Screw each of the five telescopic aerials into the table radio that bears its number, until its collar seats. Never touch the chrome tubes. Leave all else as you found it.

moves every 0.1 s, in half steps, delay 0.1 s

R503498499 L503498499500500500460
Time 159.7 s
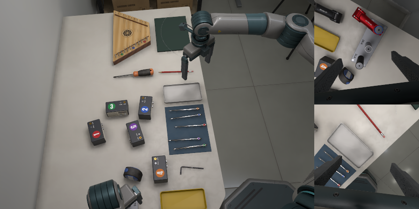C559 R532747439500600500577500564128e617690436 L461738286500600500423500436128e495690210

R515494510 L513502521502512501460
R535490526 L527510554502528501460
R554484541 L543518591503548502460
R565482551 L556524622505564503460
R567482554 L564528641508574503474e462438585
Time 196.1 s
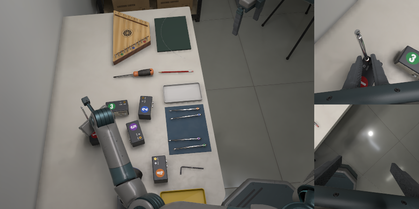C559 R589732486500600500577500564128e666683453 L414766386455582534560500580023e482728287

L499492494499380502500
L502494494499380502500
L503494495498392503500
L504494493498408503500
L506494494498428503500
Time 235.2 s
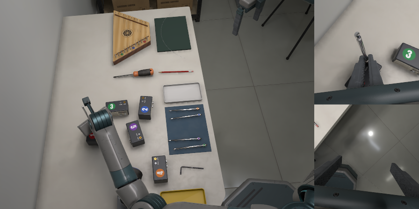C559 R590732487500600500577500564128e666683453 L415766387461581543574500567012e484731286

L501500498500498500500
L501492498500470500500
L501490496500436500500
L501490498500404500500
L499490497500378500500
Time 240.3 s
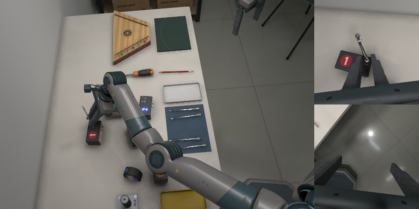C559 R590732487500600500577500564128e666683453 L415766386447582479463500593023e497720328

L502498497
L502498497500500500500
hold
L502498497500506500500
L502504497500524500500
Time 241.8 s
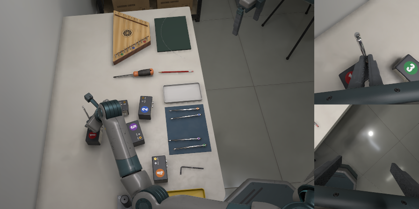C559 R590732486500600500577500564128e666683453 L415766387452582531554500584009e485731292

hold
hold
hold
hold
L502506497498500499513
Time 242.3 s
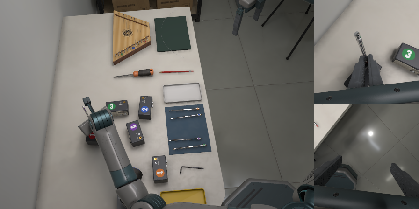C559 R590732487500600500577500564128e666683453 L415766387461581543574500568009e483731286

hold
hold
L503494499500474500500e507506529
L501492498500438500500
L503490499500406500500
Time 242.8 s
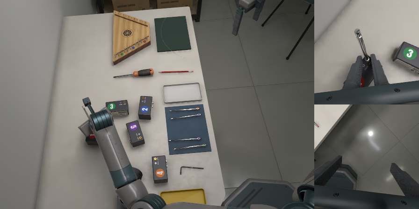C559 R589732486500600500577500564128e666683453 L415767387460582541572500570022e484731287

L499490497500380500500
L501490496499368502500
L503492495499378502500
L504490493498398503500
L504492493498414503500
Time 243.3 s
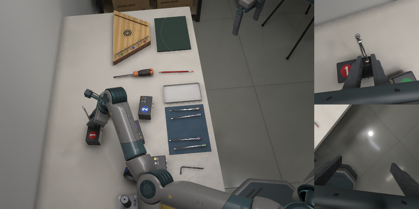C559 R589732487500600500577500564128e666683453 L415767387444583498496499600022e492727316

L504492493498436503500
L506494494
L504496493499482502500
L502496494500494500478
hold
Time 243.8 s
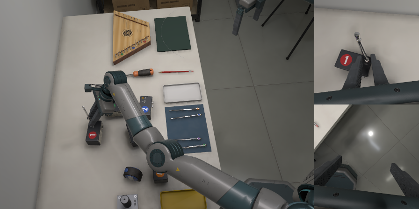C559 R590732487500600500577500564128e666683453 L415766386447582478462500593021e498719329

L502498497
hold
hold
L502500497502512501500
L501504498502532501500
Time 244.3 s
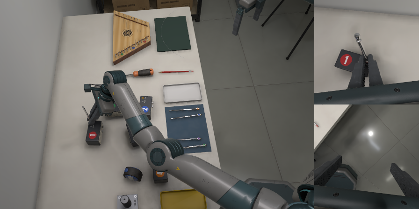C559 R590732487500600500577500564128e666683453 L415766386447582479463500593009e497720329

L501506498500552500500
L501506498500568500500
L501506498500578500500
L501506498500586500500
L501506498498592499500
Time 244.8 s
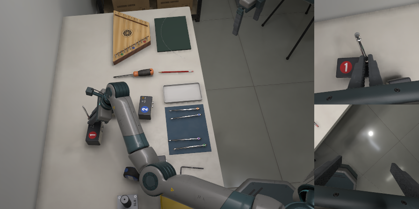C559 R590732487500600500577500564128e666683453 L415766387442582502502499600009e491729313

L503508499498596499500
L503506499498596499500
L504506498498594499500
L504506498500576500500
hold
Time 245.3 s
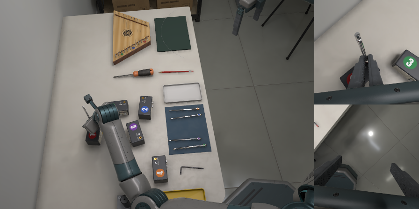C559 R590732486500600500577500564128e666683453 L416766388458582539567499574009e484731288

hold
L502506497497506501500
hold
L502506497498502499500
hold
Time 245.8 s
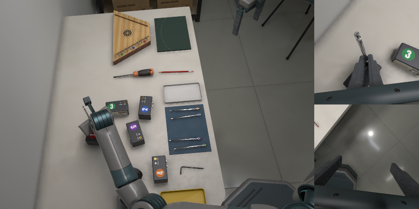C559 R590732487500600500577500564128e666683453 L416766388461581543574500568009e484731286

hold
L502506497498500499513
hold
hold
hold
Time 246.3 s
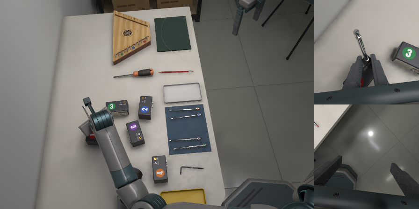C559 R589732487500600500577500564128e666683453 L416767387461582542574500567022e484731286

L501496498500492500500
L501494498500460500500
L502492497500424500500
L501490498500392500500
L502490497500370500500
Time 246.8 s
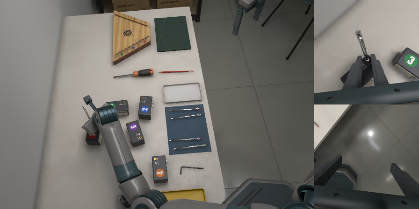C559 R589732486500600500577500564128e666683453 L415767387450582528548500588022e485732294

L502490497499370502500
L503492495498388503500
L504492493498408503500
L506494492498422503500
L506494494499446502500
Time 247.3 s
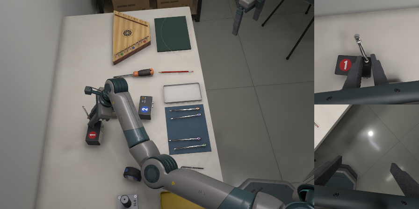C559 R589732487500600500577500564128e666683453 L415767387445583488479500598022e492726318

L506496494499470502500
hold
L502496494499496502478
hold
hold
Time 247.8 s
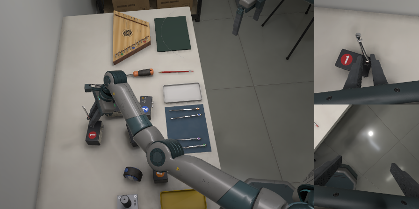C559 R590732487500600500577500564128e666683453 L415766386447582478462500592009e498719330

L504498498
L504498498500502500500
L501502498500518500500
L501506498500538500500
L502506497501558498500
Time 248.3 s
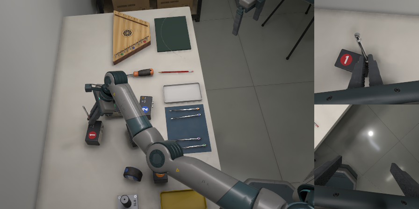C559 R590732487500600500577500564128e666683453 L415766387446582480466500594009e497720328

L502506497501570498500
L502508497499580497500
L501508498498588499500
L503508499498594499500
L503508499498596499500
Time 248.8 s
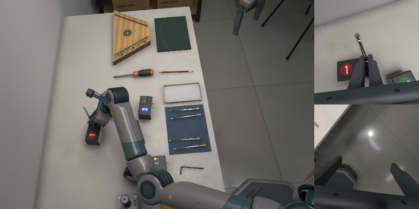C559 R590732487500600500577500564128e666683453 L415766387444582515525500597009e487731302

L504508498498596499500
L504506498498592499500
L502506497500568500500
hold
hold
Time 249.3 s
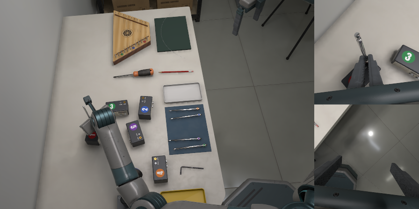C559 R590732486500600500577500564128e666683453 L416766388460581542571500570009e484731288

L502506497498504499500
hold
hold
L502506497498500499513
hold
hold
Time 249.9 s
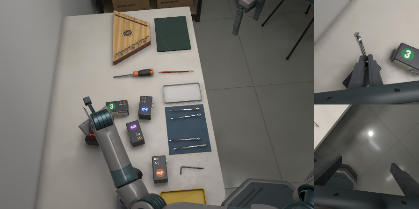C559 R590732487500600500577500564128e666683453 L416766388461581543574500567014e483731286

hold
L502494497500484500500
L502492497500448500500
L501492498498414499500e522506579
L501492498500384500500e534502626
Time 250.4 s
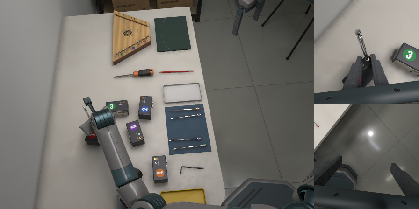C559 R589732486500600500577500564128e666683453 L416767387456582536563500578022e484731291

L501492498500366500500e548482666
L503490495501372503500
L506490494498392503500
L504492493498412503500
L504494493498428503500
